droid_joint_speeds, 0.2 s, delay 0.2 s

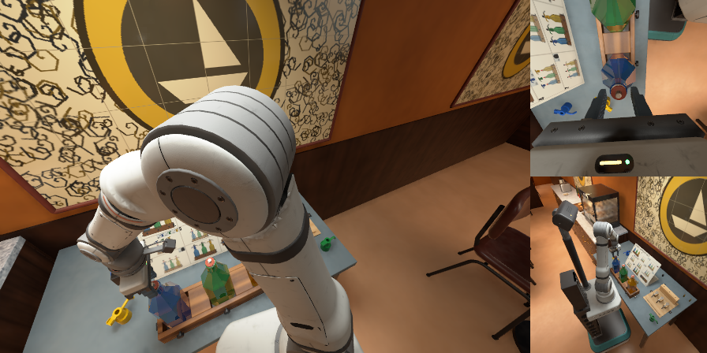R joints -57 15 121 0 43 138, 291 358 1020, 0 0 -100, -99 -16 0, 41. Torso joints 538. Base. Camera 5 126 1578, 73 -21 -65, -28 -96 0

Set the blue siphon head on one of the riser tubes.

[0.04, 0.01, -0.25, 0.02, 0.22, -0.75, 0.51, 0.000, 0.000, 0.000, 0.00]
